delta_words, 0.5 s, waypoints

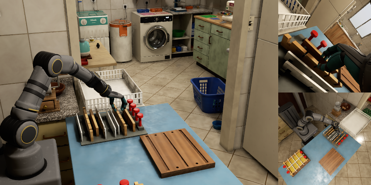R -115 665 1364, 8 100 2, 95 -8 29, 22, tips 13 22 105, 20 57 105, 5 57 105. Base. Camera 752, -1 39 92, 100 2 0

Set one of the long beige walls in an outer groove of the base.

R right 3 down 26 near 4 open 1t500500500i500500500m500500500 B500500500
